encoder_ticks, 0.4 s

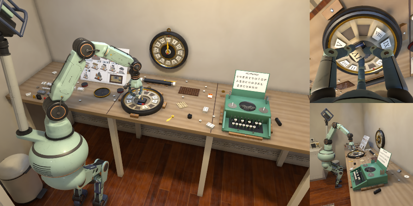R joints 41 26 94 12 52 -77, 386 -328 882, 3 3 -100, 87 49 4, 29, tips 0 -26 147, 13 7 144, -23 14 147. Torso joints 183. Base. Camera -909 -845 1858, 77 22 -60, 27 -96 -2
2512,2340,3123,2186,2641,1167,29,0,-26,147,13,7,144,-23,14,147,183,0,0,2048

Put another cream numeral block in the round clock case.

2576,2478,2941,2194,2696,1448,13,0,-18,144,13,7,143,-17,5,144,183,0,0,2048
